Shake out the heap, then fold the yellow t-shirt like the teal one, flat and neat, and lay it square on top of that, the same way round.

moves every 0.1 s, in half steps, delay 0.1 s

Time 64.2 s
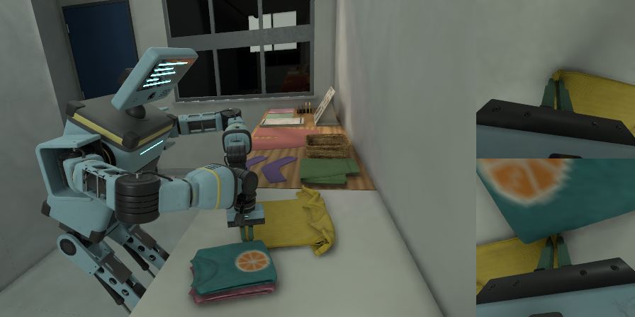C519 R497642448501600500400501495009e439571399 L493642513501600499600499507006e487568588

hold
hold
R500508500
hold
hold
R498506500
hold
hold
hold
hold
hold
hold
hold
hold
R500508498
hold
R500506500
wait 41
R500504498 L500504502
R500502498 L500502502
R500498500 L500498500
R500490500 L500490500
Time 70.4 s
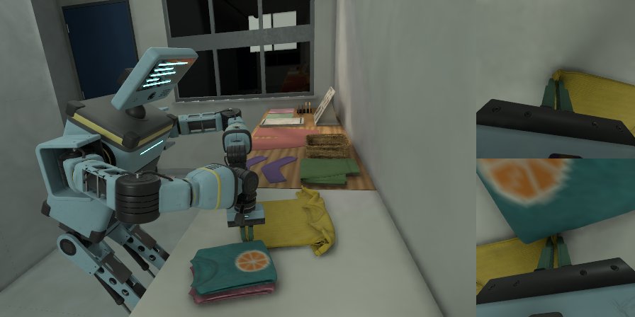C519 R497642448500600500400500495008e439571399 L493642513500600499600500506005e487568588

R502482500 L502482500500500500495
R504472500500500500495 L504472500
R506468501 L504468500
R504476500 L504478500
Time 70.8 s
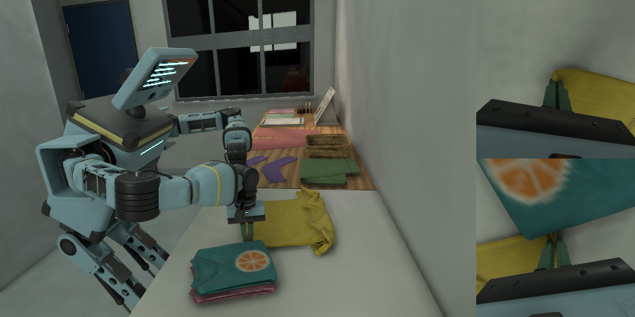C519 R497638448500600500400500495004e439570399 L493638513500600499600500506003e487566588

hold
L500500500
hold
hold
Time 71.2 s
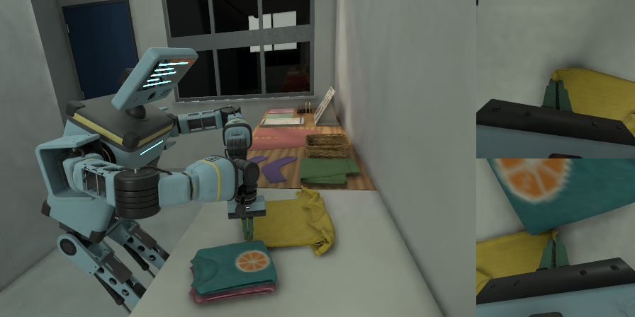C519 R498635448500600500400500495004e439568399 L493635513500600499600500507003e487565589

hold
R508472501503500494500 L512472501497502496500
R514442502506502487500 L522442503491504489500
R516430504506504485500 L526430503489504489500
R516430504508504485500 L526430503489504489500
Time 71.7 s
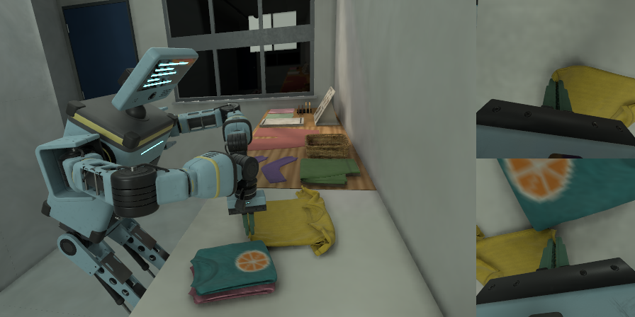C519 R499629448505600502400505495004e438566398 L496629513504600496600496505003e486562591

R518430502508504485500 L528430503489504489500
R518432504506504485500e489468493 L528430503489506489500e489464525
R520430504506504485500 L528430505489506489500
R520426504506502485500 L530426506489504489500
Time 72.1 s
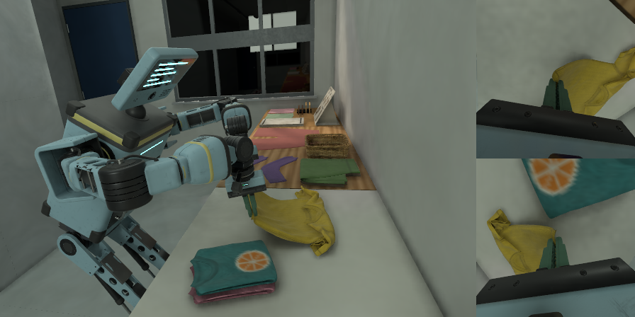C519 R503614449516598507401517499004e435560395 L502613514512598488599488502003e484555597

R520428504506504485500 L534428506490504487500
R524424505506506483500 L538426505492506485500
R525424507506506483500 L539424507492506483500
R527422507506506483500 L540422505490506483500
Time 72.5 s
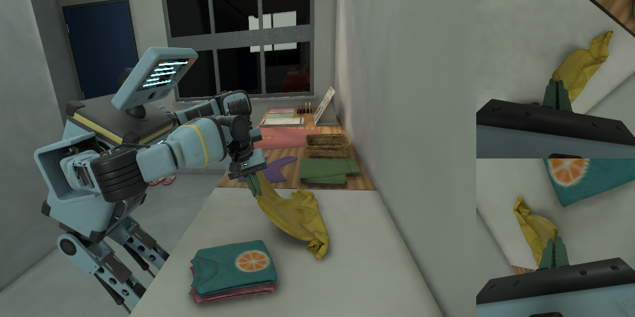C519 R508597450529595511404528503004e434555395 L509597515522595480598478500003e482550602

R527422507506506483500e499468508 L541422507490504483500e486472512
R527422509506506483500 L543422507492504483500e487470510
R523422509506506483500 L539422507492506485500
R521420509506506483500 L535422506492506485500
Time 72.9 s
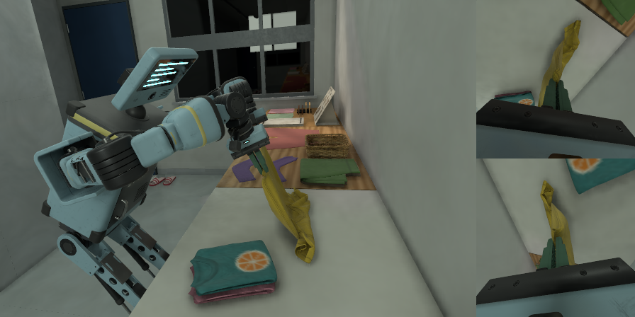C519 R514580452541590513409540509004e433548397 L518580517533590472594466498003e479544605

R517424510506506483500 L531424508492506483500
R513424510506506483500 L527424509490506483500
R507428509506506485500 L521426509492504483500
R503428510506506485500 L517430508494502485500
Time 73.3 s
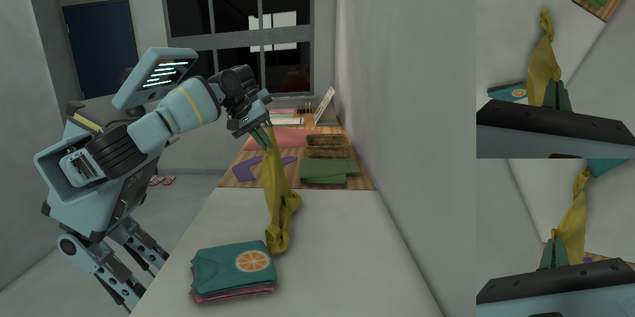C519 R518563454553584515415551515004e433543399 L525563519542584465589454496003e477540606

R503430508506504485500 L517430506494502485500
R503432510506504487500 L515430508494502485500e487476505
R503432510506504487500 L513432508494504485500
R501432510506504485500 L513432510494504485500
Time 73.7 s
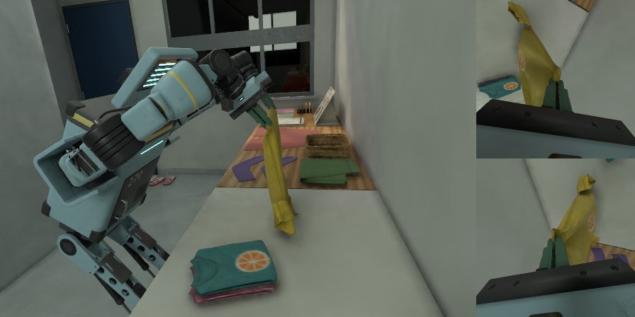C519 R518547456562577517422559521004e432538400 L529547520550577460583444497003e475536607

R501432510506504485500e491472509 L513434510494502485500
R501434512506504487500 L509434509494502487500
R500434514506504487500 L507436509494502487500
R505432511504504486500 L507432509494502485500
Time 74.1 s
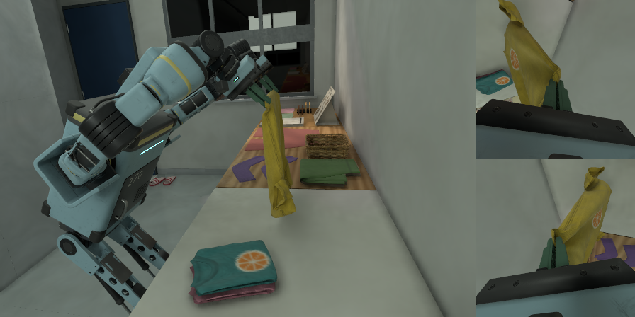C519 R519532459570569518429565526004e431532403 L532532523557569455577436498003e473532608

R522410501501502488500 L524410501495502487500
R539390495501502490500 L539390493497500490500
R531422494501502494500 L531420492
hold
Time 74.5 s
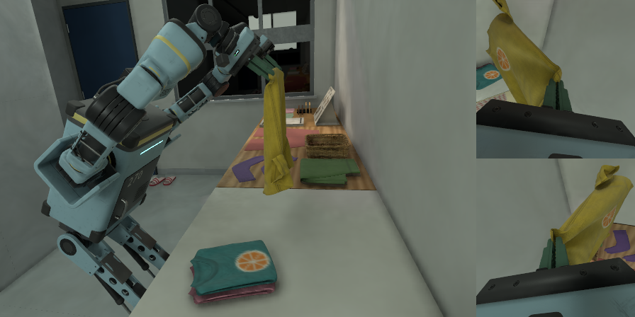C519 R523513459576563518435570529004e433525412 L537513523562563452571430499003e471525601

R484534502 L483534504500500500500e498512532
R459582509500500502500 L458584511502500502500
R446606512501498506500 L446608514502500504500
R461574509e479528457 L461576507
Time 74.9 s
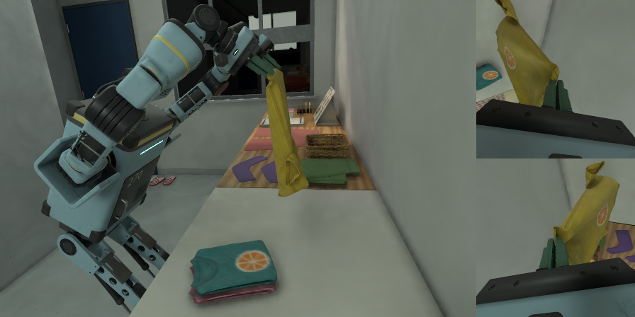C519 R520518460577562517436571529004e431527407 L534518524562563453571429499003e471527605

R504490498500500500500e499488508 L506490499
R541418491 L543418491500500500500
R554396488500500496500 L554394486498500496500
R537430490 L537428490
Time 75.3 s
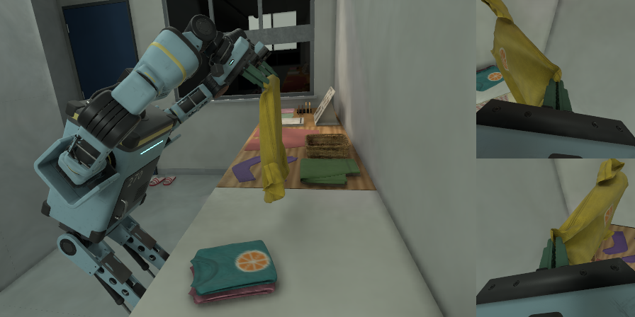C519 R520518460576563518435570528004e431527407 L534518524561564453572430499003e471528605

L512476497
R483532504 L483532504
R459582509500500502500 L458582511500500502500
R446608512499500506500 L446608514502500504500e496544578
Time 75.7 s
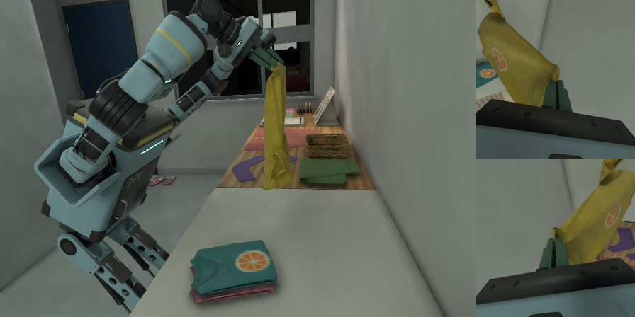C519 R523512459577561518436571529004e432524411 L537512523563562453570429500003e471525601

R457584509501498506500 L456584511501502506500e493530556
R486520502 L486518502502502504500
R508470499 L508470497
R508464499 L508462497
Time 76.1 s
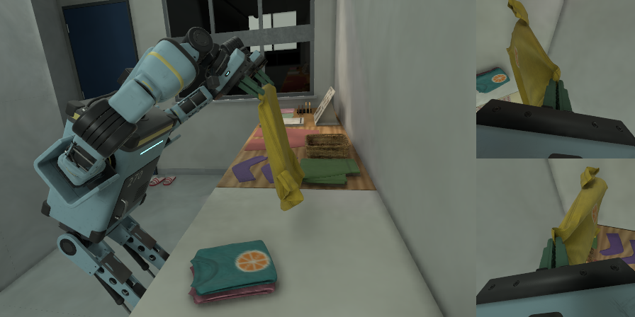C519 R515527461575563519434570528004e429531402 L529527525561564453572431499003e470531611

R502476500 L502478500
R500488500 L500488502
L500496500
L500500498
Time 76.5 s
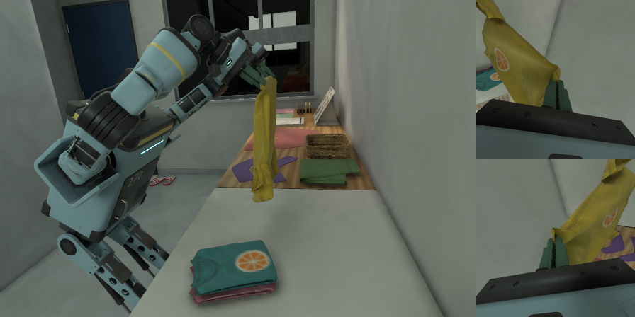C519 R516522461575564519434569528004e430528405 L530522525560564453572431499003e470529608

hold
hold
hold
hold
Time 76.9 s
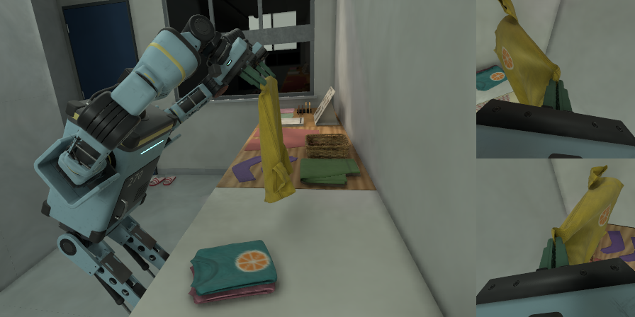C519 R516522461575564519434569528004e430529405 L530522524560564453572431499003e470529608

hold
hold
hold
hold
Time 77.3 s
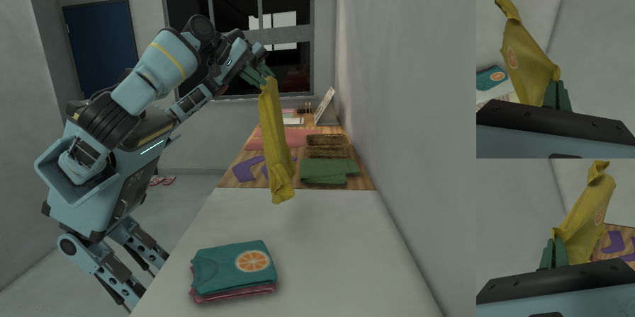C519 R516522461575564519434569528004e430529405 L530522524560564453572431499003e470529608

hold
hold
hold
hold
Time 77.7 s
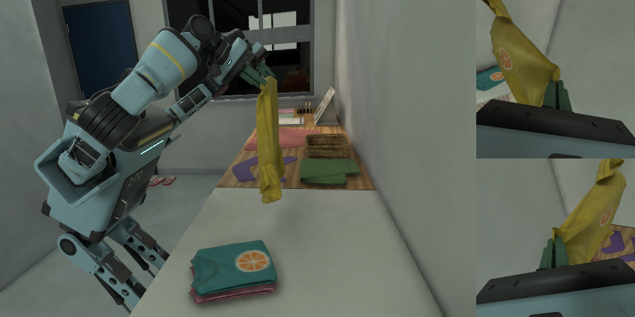C519 R516522461575564519434569528004e430529405 L530522524560564453572431499003e470529608

hold
hold
hold
hold
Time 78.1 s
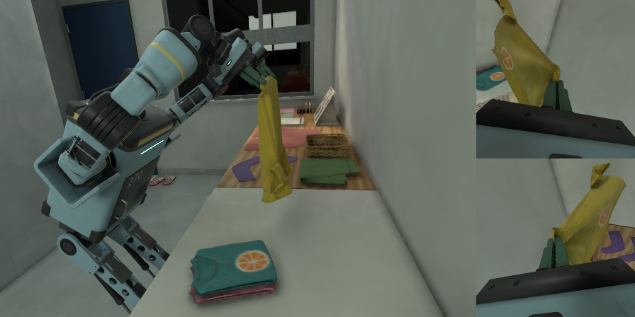C519 R516522461575564519434569528004e430529405 L530522524560564453572431499003e470529608

hold
hold
hold
hold
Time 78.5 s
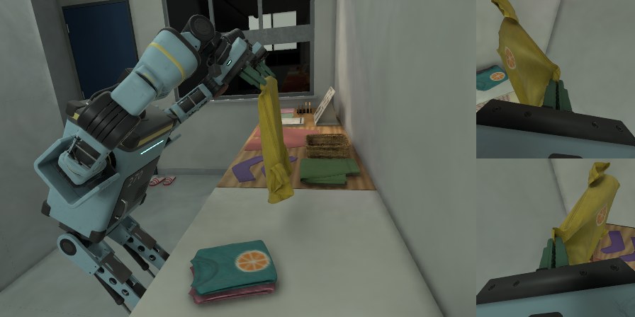C519 R516522461575564519434569528004e430529405 L530522524560564453572431499003e470529608

hold
hold
hold
hold
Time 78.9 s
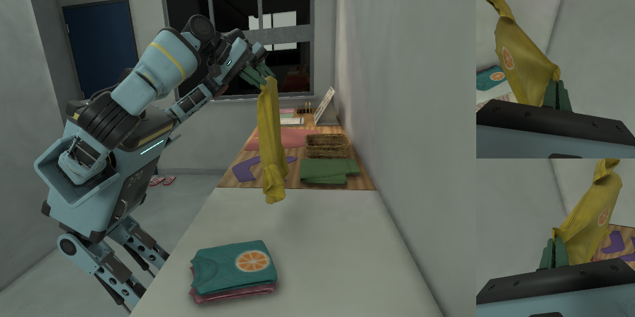C519 R516522461575564519434569528004e430529405 L530522524560564453572431499003e470529608

hold
hold
hold
hold
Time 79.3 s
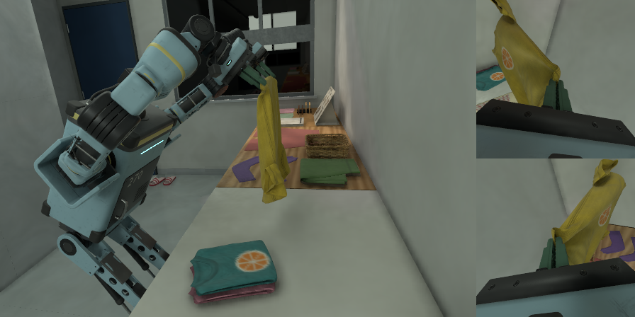C519 R516522461575564519434569528004e430529405 L530522524560564453572431499003e470529608

hold
hold
hold
hold
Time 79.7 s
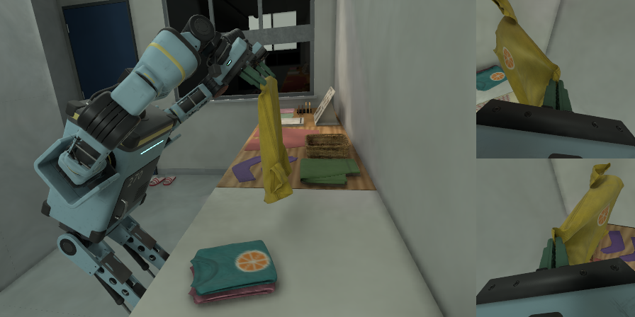C519 R516522461575564519434569528004e430529405 L530522524560564453572431499003e470529608

hold
hold
hold
hold
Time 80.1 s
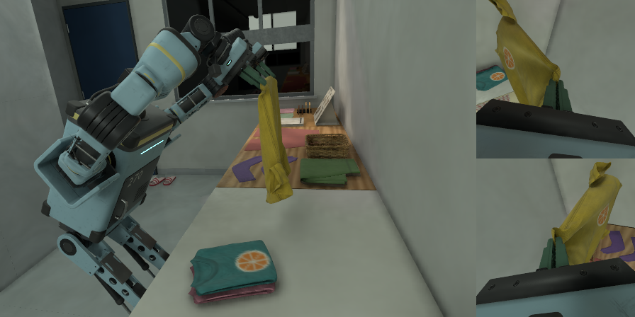C519 R516522461575564519434569528004e430529405 L530522524560564453572431499003e470529608

hold
hold
hold
hold
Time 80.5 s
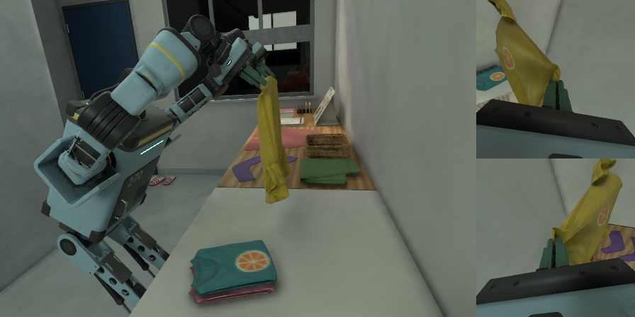C519 R516522461575564519434569528004e430529405 L530522524560564453572431499003e470529608

hold
hold
hold
hold
hold
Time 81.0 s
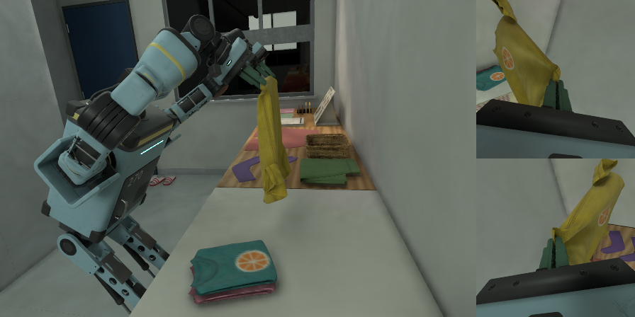C519 R516522461575564519434569528004e430529405 L530522524560564453572431499003e470529608

hold
hold
hold
hold
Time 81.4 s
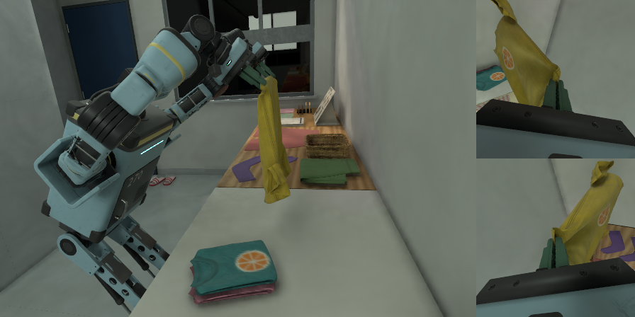C519 R516522461575564519434569528004e430529405 L530522524560564453572431499003e470529608

hold
hold
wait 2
R535500494498502496500 L535500494498498496500
R570500490495504493500 L572500491499498492500
